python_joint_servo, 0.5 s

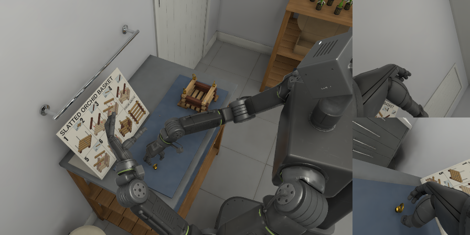R joints 32 10 -43 76 29 -58 -2, 557 -6 73, -1 -1 -100, 78 63 -1, 36, tips 12 14 105, 20 64 106, 5 63 105, -9 34 55, -18 33 49. L joints 33 23 -6 100 104 -45 29, 568 118 510, -7 -99 16, -95 2 -30, 81, tips 13 10 103, 18 -89 104, 3 -89 105, -11 -90 102, -24 -88 86. Torso joints 803. Base. Camera 280 551 1195, 19 -57 -80, -95 -30 0
right.servo_j([0.551, 0.176, -0.746, 1.335, 0.501, -1.011, -0.029])
right.gripper.move(0.036)
right.move_thumb(0.012, 0.014, 0.105)
right.move_index(0.020, 0.064, 0.106)
right.move_middle(0.005, 0.063, 0.105)
right.move_ring(-0.009, 0.034, 0.055)
right.move_little(-0.018, 0.033, 0.049)
left.servo_j([0.573, 0.396, -0.103, 1.746, 1.808, -0.777, 0.515])
left.gripper.move(0.081)
left.move_thumb(0.013, 0.010, 0.103)
left.move_index(0.018, -0.089, 0.104)
left.move_middle(0.003, -0.089, 0.105)
left.move_ring(-0.011, -0.090, 0.102)
left.move_little(-0.024, -0.088, 0.086)
torso.move(0.803)
base.move(0.000, 0.000, 0.000)

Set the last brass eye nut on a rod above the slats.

right.servo_j([0.561, 0.147, -0.759, 1.270, 0.506, -0.967, -0.058])
right.move_thumb(0.012, 0.015, 0.104)
right.move_index(0.020, 0.064, 0.105)
left.servo_j([0.573, 0.396, -0.103, 1.745, 1.809, -0.778, 0.514])
